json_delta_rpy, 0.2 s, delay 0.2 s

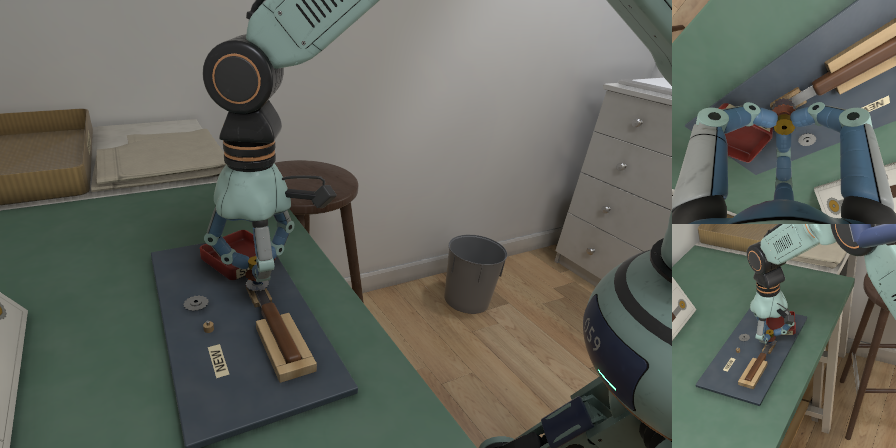R 544 -5 52, 0 1 -100, 58 81 0, 17, tips 0 -17 132, 15 8 132, -14 7 132. Base. Camera 426 492 396, 3 -88 -48, -100 -5 4

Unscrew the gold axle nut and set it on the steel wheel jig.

{"arm": {"position": {"x": 0.4, "y": 0.3, "z": 0.0}, "rotation": {"roll": 0.1, "pitch": 0.1, "yaw": 23.2}, "grip": 0.02}}
